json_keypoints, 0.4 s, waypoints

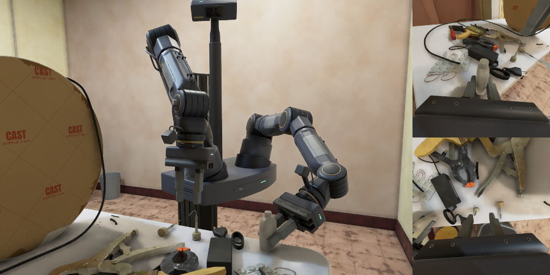R 333 -459 103, 5 -12 -99, -92 -39 0, 36. L 497 -364 28, -26 -85 -45, -96 29 0, 22. Camera 844 -870 326, -73 67 -12, 68 73 -2
{"right": {"points": [327.2, -444.5, 221.7, 359.1, -447.9, 102.7, 307.7, -470.0, 102.7]}, "left": {"points": [527.8, -262.1, 82.2, 476.4, -358.2, 27.7, 517.0, -370.5, 27.6]}}

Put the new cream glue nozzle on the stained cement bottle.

{"right": {"points": [262.2, -426.7, 193.0, 311.8, -473.5, 90.3, 260.3, -495.5, 90.7]}, "left": {"points": [527.9, -262.2, 82.0, 479.0, -359.1, 27.5, 514.9, -369.9, 27.4]}}
